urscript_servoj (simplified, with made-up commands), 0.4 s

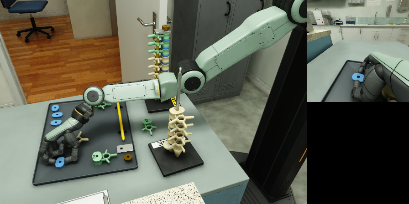R joints 11 48 40 36 -49 -2, 889 -7 4, 15 55 -82, 98 -21 3, 13, tips 22 33 128, 23 79 130, 8 52 79, -14 50 72. Torso joints 542. Base. Camera 766 610 686, -26 -75 -60, -95 32 0
servoj([0.1869, 0.8298, 0.6976, 0.6261, -0.8498, -0.0272])
rq_move(226)
set_thumb([0.022, 0.033, 0.128])
set_index([0.023, 0.079, 0.130])
set_middle([0.008, 0.052, 0.079])
set_ring([-0.014, 0.050, 0.072])
set_torso([0.542])
set_base([0.000, 0.000, 0.0000])

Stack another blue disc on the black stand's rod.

servoj([0.1871, 0.8165, 0.7964, 0.5878, -0.9188, 0.0355])
rq_move(230)
set_thumb([0.022, 0.035, 0.128])
set_index([0.023, 0.078, 0.129])
set_middle([0.008, 0.052, 0.080])
set_ring([-0.014, 0.051, 0.072])
set_base([0.000, 0.000, -0.0005])
